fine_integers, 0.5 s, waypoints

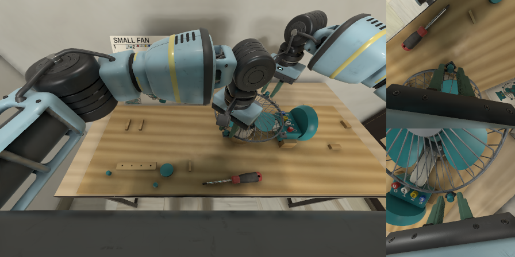R 627 -291 161, 0 1 -100, 71 70 1, 27. L 445 -105 163, -1 0 -100, 71 70 -1, 27. Base. Head 0 55. Camera 202 0 514, 58 0 -82, 0 -100 0
62735,-29086,16085,-12076,-28995,-147,2730,44509,-10524,16350,-12107,-28918,69,2724,0,0,0,12,9544

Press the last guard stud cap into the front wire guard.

62685,-29004,17760,-11953,-29056,-94,2730,44112,-8323,20465,-12083,-28929,52,2724,-17,69,1,12,9541
